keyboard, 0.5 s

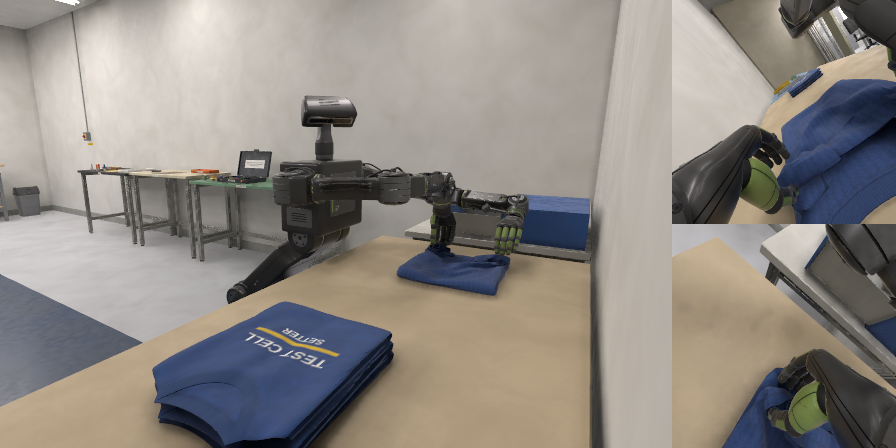R 351 348 1320, -22 92 -33, 49 40 78, 36, tips 15 21 125, 21 73 125, 4 72 125, -12 72 122, -27 75 109. L 532 347 1199, -25 90 -36, 49 44 76, 36, tips 15 -21 124, 21 -73 125, 4 -72 125, -13 -73 122, -28 -75 110. Base. Camera 1202, 0 21 98, 100 0 0

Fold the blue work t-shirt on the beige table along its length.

R> a4 r10 s11 i11 l7 L> a11 r7 s6 i10 l7 x1
